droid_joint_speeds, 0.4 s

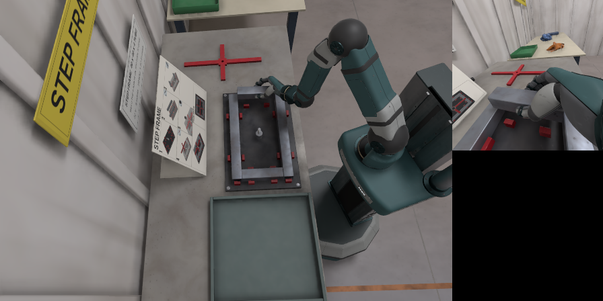R joints 65 37 136 -54 64, 310 -451 940, 73 -29 -62, -36 -93 1, 34, tips 15 24 124, 20 73 125, 4 74 125. Torso joints 675. Base. Camera 627 276 2040, -8 -42 -90, -94 33 -7

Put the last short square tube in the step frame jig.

[0.01, 0.08, 0.00, -0.12, -0.03, 0.80, 0.000, 0.000, 0.000, 0.000, 0.000, 0.000, 0.000, 0.000, 0.000, 0.000, 0.000, 0.000, 0.000]
